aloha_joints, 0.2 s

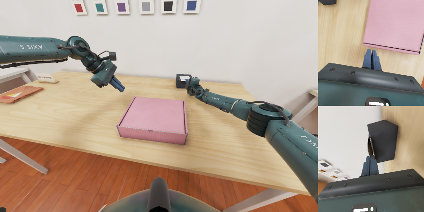R joints 78 21 -98 42 -51 -17 55, 819 -200 865, 98 18 -4, -4 0 -100, 0. L joints 124 42 -125 84 -45 56 -78, 566 179 943, 24 -47 -85, -93 16 -34, 3. Torso joints 247. Base. Head 0 38. Camera 116 0 1188, 79 0 -62, 0 -100 0
[2.171, 0.728, -2.186, 1.470, -0.793, 0.983, -1.356, 0.03, 1.361, 0.371, -1.705, 0.727, -0.899, -0.301, 0.956, 0.00, 0.247, 0.000, 0.000, 0.000, -0.001, 0.663]

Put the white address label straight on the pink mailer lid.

[2.170, 0.728, -2.186, 1.469, -0.793, 0.983, -1.356, 0.06, 1.375, 0.387, -1.723, 0.767, -0.819, -0.314, 0.894, 0.00, 0.247, 0.000, 0.000, 0.000, -0.001, 0.666]
